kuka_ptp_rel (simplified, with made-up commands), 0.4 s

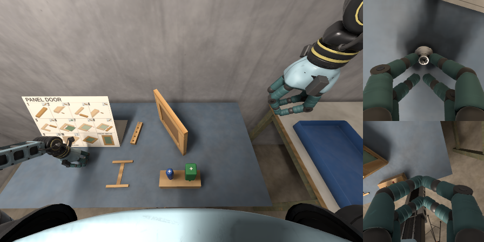R joints 121 72 -93 124 -67 106 -15, 358 -268 450, 0 -1 -100, -35 -94 1, 0, tips 19 -6 127, 19 4 126, -19 4 126, -19 -5 126. L joints 64 78 -113 80 -86 41 -76, 343 527 25, 0 0 -100, 22 -97 0, 15, tips 19 16 131, 19 -15 131, -19 -13 131, -19 7 131. Torso joints 830. Base. Head 0 55. Camera 125 1 719, 57 0 -82, 0 -100 0

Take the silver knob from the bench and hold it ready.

R: GRIP(2.2)
R: SET_thumb({thumb_x 0.0, thumb_y -22.5, thumb_z 13.1})
R: SET_index({index_x 0.0, index_y 30.9, index_z 19.9})
R: SET_middle({middle_x 0.0, middle_y 31.1, middle_z 21.1})
R: SET_ring({ring_x 0.0, ring_y -30.3, ring_z 21.1})
L: PTP_REL {A1 -0.01, A2 0.03, A3 0.02, A4 0.05, A5 -0.04, A6 0.00, A7 0.03}
L: GRIP(0.0)
L: SET_thumb({thumb_x 0.0, thumb_y -15.0, thumb_z -5.2})
L: SET_index({index_x 0.0, index_y 22.0, index_z -9.1})
L: SET_middle({middle_x 0.0, middle_y 20.3, middle_z -8.8})
L: SET_ring({ring_x 0.0, ring_y -15.2, ring_z -9.4})
